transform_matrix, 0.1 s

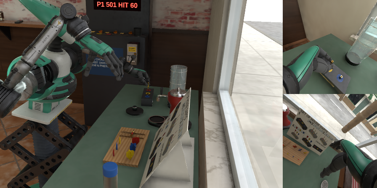R 402 -326 406, 0 0 -100, 100 0 0, 96, tips 15 -12 123, 21 106 124, 4 106 125, -13 107 122, -28 104 102. L 458 455 114, 59 -37 -72, -51 -86 2, 0, tips 16 -37 124, 17 -55 126, 7 -45 64, -10 -42 58, -22 -41 52. Base. Camera 662 -1153 669, -14 92 -36, 99 16 2
right matrix: 0.001 1.000 0.002 0.402 1.000 -0.001 0.004 -0.326 0.004 0.002 -1.000 0.406; gripper: 0.096; thumb: 0.015 -0.012 0.123; index: 0.021 0.106 0.124; middle: 0.004 0.106 0.125; ring: -0.013 0.107 0.122; little: -0.028 0.104 0.102
left matrix: 0.627 -0.511 0.588 0.458 -0.357 -0.859 -0.366 0.455 0.692 0.019 -0.721 0.114; gripper: 0.000; thumb: 0.016 -0.037 0.124; index: 0.017 -0.055 0.126; middle: 0.007 -0.045 0.064; ring: -0.010 -0.042 0.058; little: -0.022 -0.041 0.052
base: 0.000 0.000 0.000

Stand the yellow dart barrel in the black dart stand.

left matrix: 0.624 -0.511 0.591 0.458 -0.359 -0.859 -0.364 0.455 0.694 0.015 -0.720 0.109; thumb: 0.017 -0.045 0.122; index: 0.017 -0.047 0.123; middle: 0.007 -0.045 0.065; ring: -0.010 -0.042 0.057; little: -0.021 -0.041 0.052
